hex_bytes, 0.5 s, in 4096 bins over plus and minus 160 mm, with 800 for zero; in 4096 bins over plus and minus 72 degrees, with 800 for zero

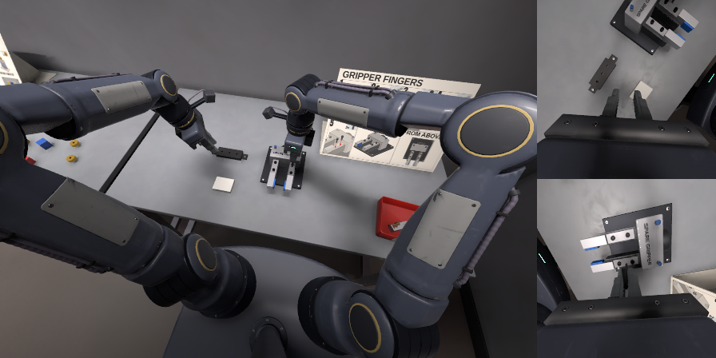R 80 515 400, 0 100 0, 30 0 95, 4. L -172 487 419, 33 94 11, 31 0 -95, 25. Base. Head 13 58. Camera 644, 0 85 52, 100 0 0

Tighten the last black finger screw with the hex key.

7FD8528058067FE1B9FFF800800800800800800C4A800800800800800
